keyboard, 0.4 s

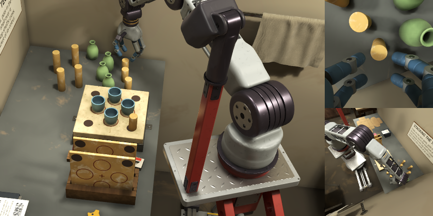R -20 1213 1509, 0 100 1, -88 -1 47, 38, tips 19 -27 147, 18 27 147, -18 26 146, -18 -26 146. Base. Camera 2054, 7 70 71, 100 -9 0

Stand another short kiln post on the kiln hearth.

> a1 f16 s1 e1 x3 thumb 0 2 0 index 0 -2 0 middle 0 -1 0 ring 0 1 0
